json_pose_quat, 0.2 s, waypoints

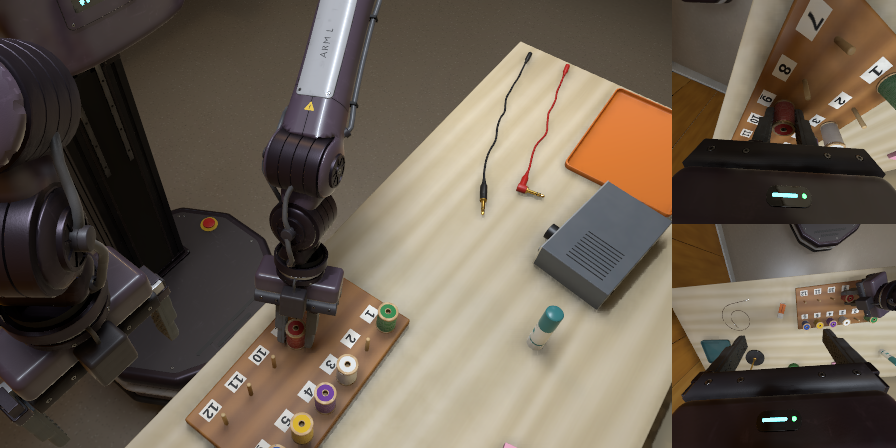R 513 -337 323, 0 0 -100, 0 100 0, 110. L 515 -110 37, 14 -28 -95, 89 45 0, 29. Camera 776 -380 814, -35 48 -81, 79 62 2
{"right": {"position": [0.513, -0.337, 0.323], "rotation": [0.001, 0.000, -1.000, -0.001], "gripper": 0.110}, "left": {"position": [0.515, -0.110, 0.037], "rotation": [0.132, 0.518, 0.841, -0.083], "gripper": 0.029}}

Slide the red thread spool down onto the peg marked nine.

{"left": {"position": [0.515, -0.111, 0.037], "gripper": 0.053}}
